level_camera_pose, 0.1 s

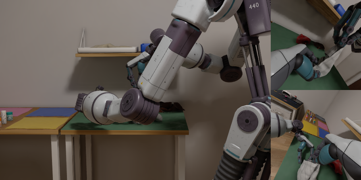R 1 248 1910, 0 100 0, -93 0 38, 0, tips 20 49 155, 30 61 154, 6 63 156. L -26 391 1901, 90 43 -2, -3 1 -100, 25, tips 21 -36 153, 30 -81 154, 6 -82 154. Base. Camera 1202, 0 14 99, 100 1 0
R500562727500600500407500538000t500500500i500500500m500500500 L494598725590543498497501400025t500500500i500500500m500500500 B500500500

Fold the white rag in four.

Rt502513496i500495498m500495498 L493598725590543498497501400018t500496500i500504500m500504500
